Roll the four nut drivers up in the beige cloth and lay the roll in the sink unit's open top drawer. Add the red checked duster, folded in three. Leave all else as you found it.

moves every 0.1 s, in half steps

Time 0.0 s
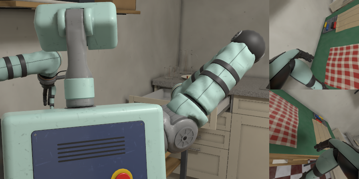C512 R532608545500600500462500592081t513490603i518589604m503590605e582519478 L428581543500600500539500408081t513510603i518411604m503410605e381548474

R506500496 L504498498
L504498498 B500497502
B499489508
B498478515
B498468522
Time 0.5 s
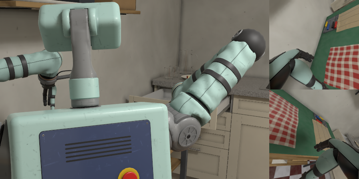C512 R533608548500600500459500591081t513490603i518589604m503590605e585519482 L430581543500600500542500409081t513510603i518411604m503410605e385548474

B498458529
B497450535
B497443540
B498439543
B498435545
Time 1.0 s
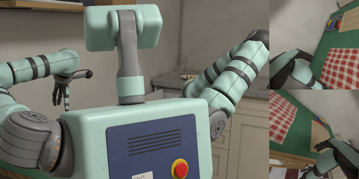C512 R542608566500600500446500584081t513490603i518589604m503590605e601519506 L440581546500600500554500416081t513510603i518411604m503410605e404548470

B497434546
B497435545
B497437544
B497442541
B497448536
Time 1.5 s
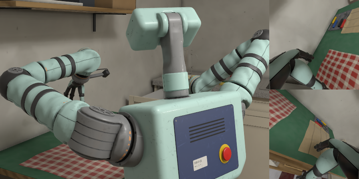C512 R548608587500600499433500574081t513490603i518589604m503590605e616519537 L451581551500600500568500426081t513510603i518411604m503410605e426548468

B497457530
B498466524
B499475517
B499486509
B500495503
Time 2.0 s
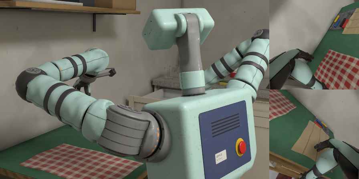C512 R549609597500600499428500569081t513490603i518589604m503590605e621519553 L455581554500600500572500431081t513510603i518411604m503410605e438548469

R501496488 B502495502
B504488503
B506481506
B507474508
B509468509
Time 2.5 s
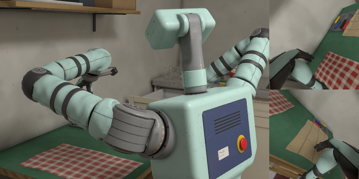C512 R551608605500600499426500568081t513490603i518589604m503590605e623519562 L457581560500600500574500432081t513510603i518411604m503410605e442548475

B511462511
B513456513
B515451515
B517446516
B518442517
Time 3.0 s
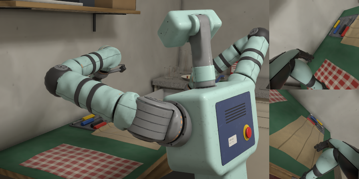C512 R555608629500600500423500564081t513490603i518589604m503590605e629519589 L464581579500600500577500437081t513510603i518411604m503410605e452548492

B518439518
B519436519
B520434520
B520432520
B521432520
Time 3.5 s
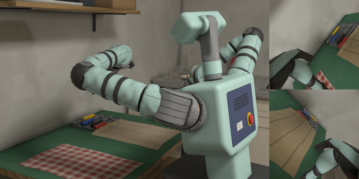C512 R558608662500600499418500558081t513490603i518589604m503590605e636519627 L471581606500600500582500443081t513510603i518411604m503410605e466548518

B521432520
B520432520
B520434520
B519437519
B518439518
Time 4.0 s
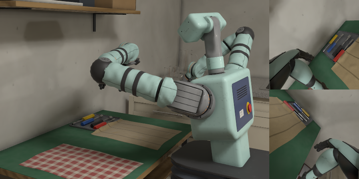C512 R559608696500600499414500551081t513490603i518589604m503590605e639518667 L477581633500600500586500449081t513510603i518411604m503410605e478548545

B517442517
B516446516
B515452514
B513457513
B511462511
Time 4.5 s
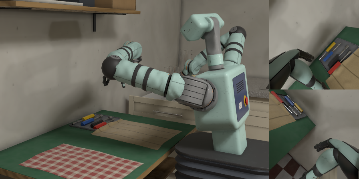C512 R558608722500600499411500546081t513490603i518589604m503590605e640518698 L479581654500600500589500454081t513510603i518411604m503410605e486548567

B509468509
B508475507
B506482506
B503488504
hold
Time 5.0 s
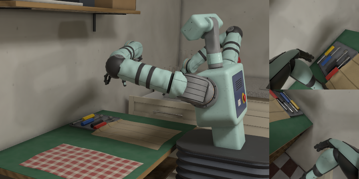C512 R557608732500600499410500544081t513490603i518589604m503590605e639518712 L480581663500600500590500456081t513510603i518411604m503410605e489548577

hold
hold
hold
hold
hold
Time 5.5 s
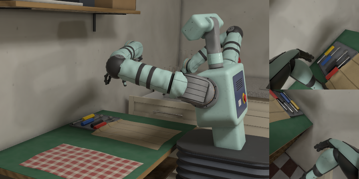C512 R557608731500600499410500545081t513490603i518589604m503590605e639519712 L480581662500600500590500456081t513510603i518411604m503410605e490548577

hold
hold
hold
hold
L502500496
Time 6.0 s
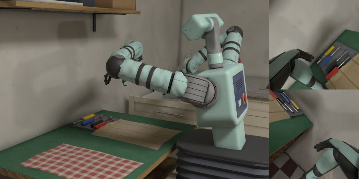C512 R558608731500600499410500544081t513490603i518589604m503590605e639518712 L480581662500600500590500456081t513510603i518411604m503410605e490548577

L495498488500500502500
L480496469502500504500e492506474
L458492441506500508500e488496439
L442488411509498511500e488494411
L439490390507500514500e495492392
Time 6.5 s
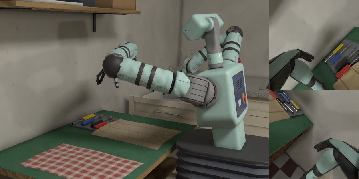C512 R557608731500600499410500544081t513490603i518589604m503590605e639518712 L469579648493600504590509456081t513510603i518411604m503410605e488545563

L446494381505502514500e507488381
L461500386505500510500e515496393
L476502403502500508500e519500413
L488504429500502504500e516502441
L496502462500502502500e507504478
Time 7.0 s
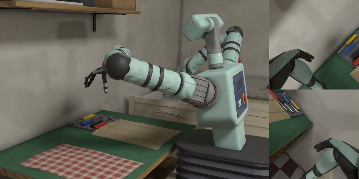C512 R558608731500600499410500545081t513490603i518589604m503590605e639519712 L461580623485599508588517455081t513510603i518411604m503410605e493541533

L501500488
hold
hold
hold
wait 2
L504498496
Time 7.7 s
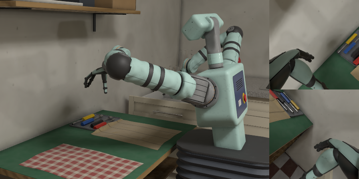C512 R557608731500600499410500544081t513490603i518589604m503590605e639519712 L461580622485598508588517455081t513510603i518411604m503410605e494541531

L506498496
hold
hold
hold
R504500498
R500496502500504504500e498528528
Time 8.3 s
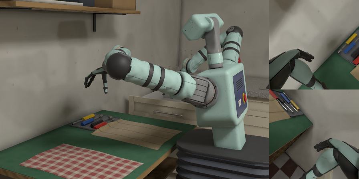C512 R557608731500600499411500545081t513490603i518589604m503590605e639519712 L461580622485598508588517455081t513510603i518411604m503410605e494541531

R495492508498508506500e506542536
R485488515497510510500e511558545
R475488516497512512500e509574556
R465486514495514512500e502588564
R450486505493512512500e488602571
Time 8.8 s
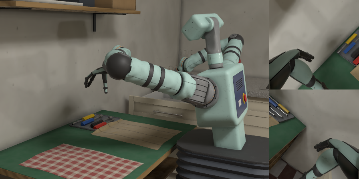C512 R549604735489599495417494555081t513490603i518589604m503590605e643529720 L461579622484598508588517455081t513510603i518411604m503410605e494541531

R435484494491510513500e467608574
R423480481493506510500e440602570
R414474465496500506500
R407466450500494504500e393576553
R408458440504492502500e378552538
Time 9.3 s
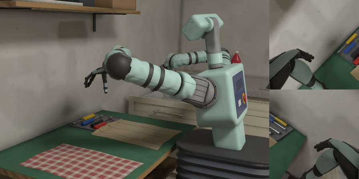C512 R525597727484598490418492556081t513490603i518589604m503590605e630550734 L461580622484598508588517455081t513510603i518411604m503410605e494541531

R412448431510490499500e371526522
R423444429516490499500e372506508 Le493508510
R436444432518490501500e384494497
R450448439518490501500e401486488
R463454452516494501500e421484485 Le493506514
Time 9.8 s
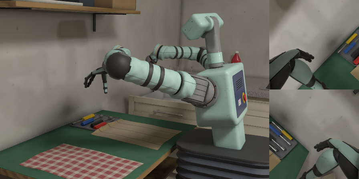C512 R507584711485599502413486547081t513490603i518589604m503590605e602549735 L461580622485598508588517455081t513510603i518411604m503410605e494541531

R478468465512496501500e439490486
R491484481508498501500e461502492
R498490492e476504496
Re484508499
hold
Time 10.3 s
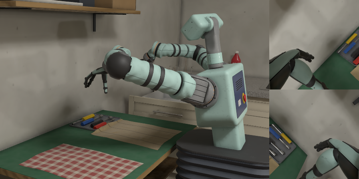C512 R503580707485598508412483545081t513490603i518589604m503590605e596546733 L461580622484598508588517455081t513510603i518411604m503410605e494540531

hold
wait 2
R504498498
R506498498
hold
hold
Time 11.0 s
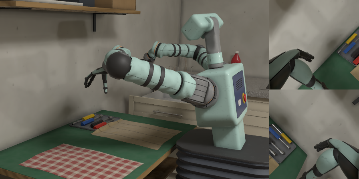C512 R504580707484598508412482545081t513490603i518589604m503590605e596546733 L461580622485598508588517455081t513510603i518411604m503410605e494540531

hold
R502506498 L502506500e487520519
R500520498e478536503 L500520500e481542517
R500536498500498498500e472556508 L500534500500500498500e475562516
R498548500e473566510 L500548500e473570516
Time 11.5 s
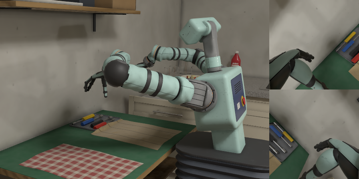C512 R503586707485599508412483544081t513490603i518589604m503590605e595552734 L461586622485599508588516455081t513510603i518411604m503410605e492547531

R500550500498500500500e475564510 L500552500e475568516
R504548498e475564510 L502550498e475568516
R504544498500500500500e473566510 L504544498500500500500e475568516
R502542498e471564510 L504542498e475568516
R502542498e473564510 L504542500e475568518
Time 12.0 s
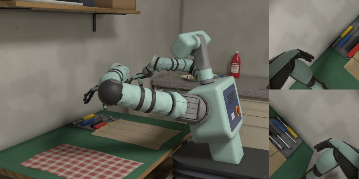C512 R503600707486599507412484544081t513490603i518589604m503590605e592567738 L460600622486599508588516455081t513510603i518411604m503410605e487564532

R502534498e475556510 L504534500e477558515
R504534498e475556510 L504534498e477558515
R506538498e473562510 L504538498e475566516
R504536496e473562510 L504534498e475564516
R504522496e474552508 L506524498e477554515
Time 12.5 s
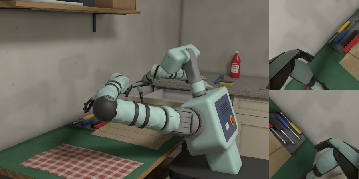C512 R503610707486599507412484544081t513490603i518589604m503590605e589581741 L460610622486599508588516455081t513510603i518411604m503410605e483579532

R508506496502500502500e478538507 L508508498500500502500e481540515
R508496496 L508496498
L506494498
R504496498
hold
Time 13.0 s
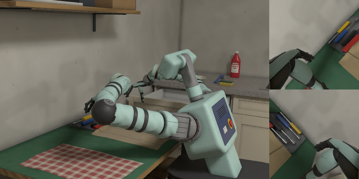C512 R504609707485598508412483544081t513490603i518589604m503590605e589584741 L461609621485599508588517455081t513510603i518411604m503410605e482582533

hold
Rt500505501i500495501m500495500 L491514541500500498500t500495501i500505501m500505500
R502500500t500510501i500490501m500489500 L483524579498500494500t500490501i500510501m500511500
Rt500511501i500487501m500488500 L480526593496500494500t500489501i500513501m500512500
R504500500t500513500i500488500m500488500 L482526593498500494500t500487500i500512500m500512500
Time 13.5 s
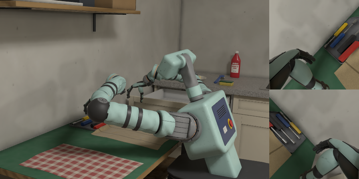C512 R504610707485599508412483544066t513500605i518577606m503579605e589584741 L457614638489599505589512455066t513500605i518423606m503421605e476584547

R506498498t500512500i500489500m500488500 L482526589498500494500t500489500i500511500m500512500
R506498498t500512500i500489500m500488500 L482524589498500494500t500488500i500511500m500512500
R504498498t500512500i500489500m500488500 L482526591500500494500t500488500i500511500m500512500
R504498500498500500500t500508500i500496500m500498500 L480526591500500496500t500492500i500504500m500502500
Rt500499500i500498500m500499500 L480526591498500496500t500501500i500502500m500501500
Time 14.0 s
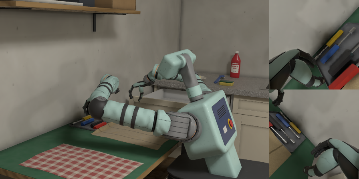C512 R505610707485599508412483544036t513516605i518564606m504565605e590584741 L451621663496600502589505455036t513485605i518436606m504435605e473589573

R504498498t500502500i500498500m500497500 L482526589498500496500t500498500i500502500m500502500
R504498498t501509498i500491498m500495499 L484526589500500494500t500492498i500508498m500505499
R504498498t500502500i500498500m500498500 L483524583500500496500t500498500i500502500m500502500
Rt500507499i500496499m500497499 L491516549502500498500t500494499i500504499m500502499
Rt499497501i500503501m500500501 Lt500502501i500497501m500500501
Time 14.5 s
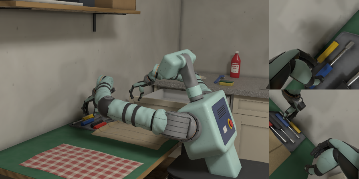C512 R505610708485599507412483544029t513519604i518559605m504562605e590584741 L446627682501600499589499455030t513482604i518440605m504438605e479593597

L504500496502500502500
Rm500501500
Li500499500
hold
L502512496
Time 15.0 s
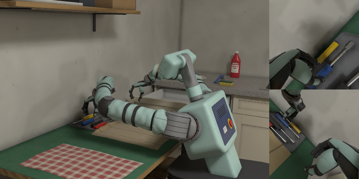C512 R505609708485599507412483544032t512517605i518561606m504562605e590584741 L446627683500600500589500455032t513483605i518438605m504438606e479593597

L498532496
L498540498
L500534498
L504526496
L506522496
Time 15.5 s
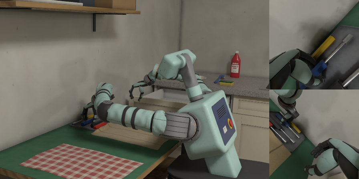C512 R505610708485599507412483544032t512517605i518561606m504562605e590584741 L445636683500600500589500455032t513483605i518438605m504438606e479598597

L504516496
L504508496
hold
Lm500501500
Lt500494500i500505500m500506500
hold
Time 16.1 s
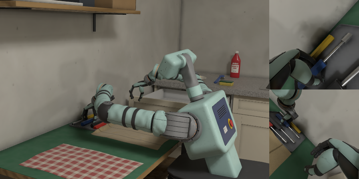C512 R505609708485599507412483544032t512517605i518561606m504562605e590584741 L445637683500600500589500455029t513482605i518441605m504440606e479599597

Li500505500m500506500
Lt500493500i500506500m500506500
Lt500493500i500506500m500506500
Lt500492500i500506500m500506500
Lt500490499i500506500m500506500
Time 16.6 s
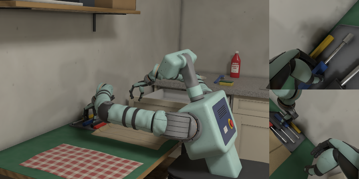C512 R505609708485599507412483544032t512517605i518561606m504562605e590584741 L446637683500600500589500455020t512481606i518448606m504448606e479599597

Lt500492498i500502499m500502499
Lt501488497i500504498m500502498
Lt501485496i500505498m500502498
hold
Lm500503499
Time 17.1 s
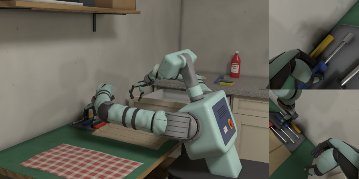C512 R505609708485599507412483544032t512517605i518561606m504562605e590584741 L446637683500600500589500455017t512479605i518449605m503449605e479599597

hold
hold
L502494496
L504478494
L513458491
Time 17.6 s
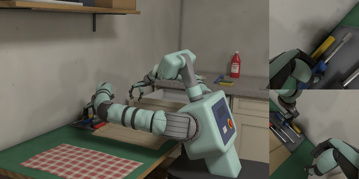C512 R505610708485599507412483544032t512517605i518561606m504562605e590584741 L445635683500600500589500455016t512477605i518448606m503448606e479598597

L527446484t501489498i499507498m500505498
L546454473
L564472462t501495499i499506498
L579488451
L589496446e490486467
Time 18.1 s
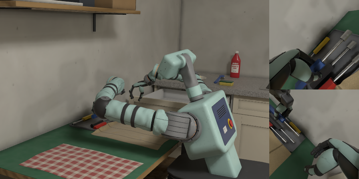C512 R505609708485599507412483544032t512517605i518561606m504562605e590584741 L461626674499600501589501455008t513472604i517452605m503451605e476592589

L593500446t500494498
L595500446
L595500444
L593500446
L593500446
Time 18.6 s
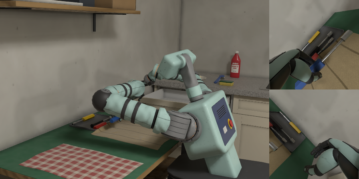C512 R505609708485599507412483544032t512517605i518561606m504562605e590584741 L486626660499600501589501455008t512472604i517452605m503451605e476582581

L593500446
L593502448
L587508450e509482509
L568526462
L547544475
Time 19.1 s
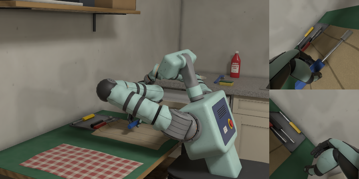C512 R505609708485599507412483544032t512517605i518561606m504562605e590584741 L506629648499600501589501455008t512472604i517452605m503451605e480572582

L527546486
L514538493
L508522496
hold
hold
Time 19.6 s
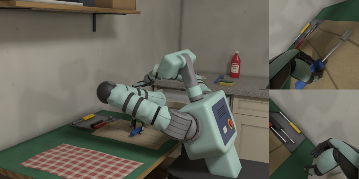C512 R505609708485599507412483544032t512517605i518561606m504562605e590584741 L509638647500600500589500455008t512472604i517452605m503451605e480575586

hold
L504500498t500496499i500503499
Lt500499500i500501500m500501500
Lt500501500i500499500m500499500
Lt500501500i500499500m500498500
Lt500502500i500498500m500498500
Lt500502500i500497500m500497500
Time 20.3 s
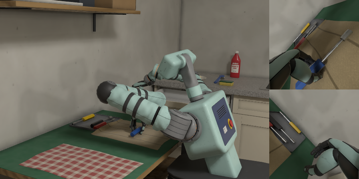C512 R505609708485599507412483544032t512517605i518561606m504562605e590584741 L509638647500600500589500455012t512474604i517450605m503449605e480575586

Lt500506500i500493500m500493500
Lt501509500i500491500m500491500
Lt501509500i500492500
Li500494500
Lt500501500i500497500m500498500
